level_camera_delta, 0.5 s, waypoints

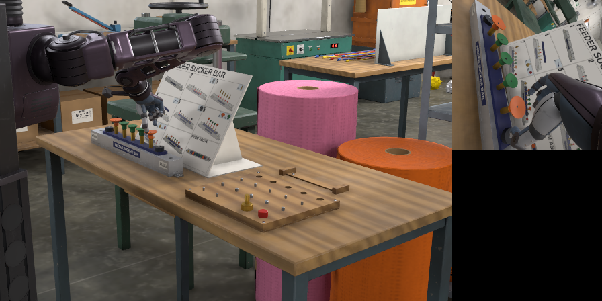R -211 438 1801, 20 98 -1, 20 -3 98, 41, tips 13 2 99, 13 77 99, 5 36 63, -8 34 56, -18 33 50. Base. Camera 550, 0 27 96, 100 0 0

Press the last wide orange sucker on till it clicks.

R488513465499499513501t500500500i500500500m500500500r500500500l500500500 B500500500
